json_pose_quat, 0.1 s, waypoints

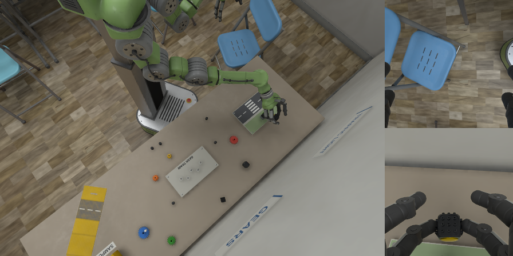R 712 -58 133, 71 -29 -64, -38 -92 -1, 49, tips 18 -33 147, 18 33 147, -18 21 145, -18 -22 146. L 261 427 213, 33 6 -94, -51 -83 -23, 126, tips 18 74 147, 18 -74 147, -18 -74 147, -18 74 147. Base. Camera 412 -575 1163, -9 28 -96, 93 36 2
{"right": {"position": [0.712, -0.058, 0.133], "rotation": [0.079, 0.889, -0.178, 0.415], "gripper": 0.049, "thumb": [0.018, -0.033, 0.147], "index": [0.018, 0.033, 0.147], "middle": [-0.018, 0.021, 0.145], "ring": [-0.018, -0.022, 0.146]}, "left": {"position": [0.261, 0.427, 0.213], "rotation": [0.078, -0.944, 0.285, -0.149], "gripper": 0.126, "thumb": [0.018, 0.074, 0.147], "index": [0.018, -0.074, 0.147], "middle": [-0.018, -0.074, 0.147], "ring": [-0.018, 0.074, 0.147]}, "base": [0.000, 0.000, 0.000]}

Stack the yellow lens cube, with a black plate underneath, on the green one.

{"right": {"position": [0.694, -0.046, 0.135], "rotation": [0.105, 0.878, -0.223, 0.410], "gripper": 0.050, "middle": [-0.018, 0.003, 0.139], "ring": [-0.018, -0.003, 0.139]}, "left": {"rotation": [0.078, -0.944, 0.285, -0.150]}}
